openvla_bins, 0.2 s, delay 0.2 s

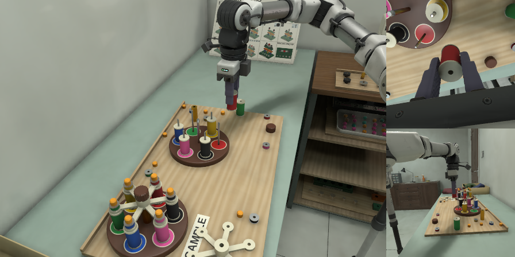R 110 -90 824, 5 81 58, 45 -54 71, 28. Base. Camera 576, -5 -81 -58

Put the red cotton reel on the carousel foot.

121 135 123 127 128 129 0 128 128 128
